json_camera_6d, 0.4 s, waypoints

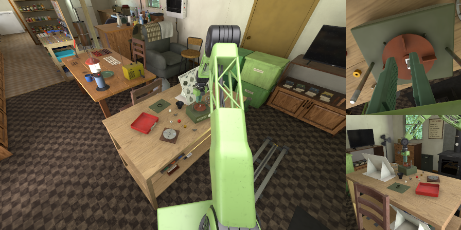R 222 -115 1223, 0 73 68, 87 -33 37, 20. Base. Head -8 43. Camera 892, 0 -73 -68
{"arm": {"position": [0.222, -0.115, 1.223], "rotation": [-0.497, -0.591, 0.635, 0.868, -0.335, 0.367], "gripper": 0.020}, "base": [0.000, 0.000, 0.000], "head": [-0.140, 0.752]}

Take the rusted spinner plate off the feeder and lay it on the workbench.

{"arm": {"position": [0.220, -0.113, 1.241], "rotation": [-0.490, -0.599, 0.633, 0.872, -0.334, 0.358], "gripper": 0.020}, "base": [0.000, 0.000, 0.000], "head": [-0.142, 0.751]}
